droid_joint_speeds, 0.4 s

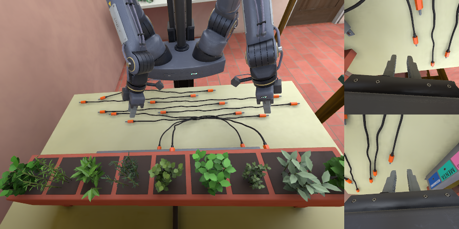R joints -27 37 -19 108 -48 47 115, 469 -220 102, 15 -39 -91, 93 36 0, 24. L joints -31 39 -43 105 -27 36 86, 486 309 109, 14 37 -92, -93 36 0, 24. Torso joints 503. Base. Camera 868 2 583, -61 -9 -78, -1 99 -10

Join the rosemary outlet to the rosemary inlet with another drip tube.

[0.13, 0.23, -0.11, -0.01, 0.09, -0.05, 0.55, 0.78, 0.03, 0.34, -0.17, 0.09, 0.21, -0.12, 0.56, 0.78, 0.001, 0.000, 0.000, 0.000]
